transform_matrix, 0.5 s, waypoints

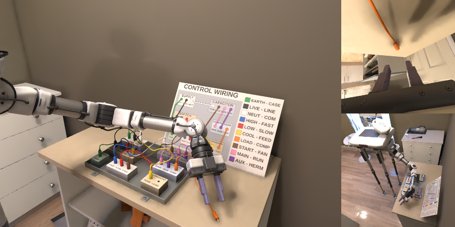R 505 -577 65, -54 -57 -62, 72 -69 0, 36. Base. Camera -19 -752 560, 78 49 -39, 53 -85 1
matrix: 0.428 0.723 -0.543 0.505 0.450 -0.691 -0.565 -0.577 -0.784 -0.002 -0.621 0.065; gripper: 0.036
base: 0.000 0.000 0.000

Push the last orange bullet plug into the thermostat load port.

matrix: 0.433 0.732 -0.526 0.507 0.469 -0.682 -0.561 -0.581 -0.770 -0.004 -0.639 0.014
